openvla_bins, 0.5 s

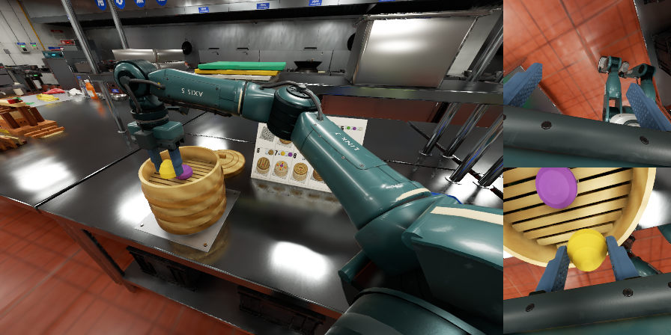R -213 3 446, 1 83 55, 96 15 -25, 48. L -523 68 33, 0 83 56, 85 -30 44, 110. Base. Head -32 34. Camera 1283, 0 -83 -56

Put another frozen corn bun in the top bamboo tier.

113 129 131 128 128 128 88 128 128 128 128 128 128 255 128 128 128 128 128
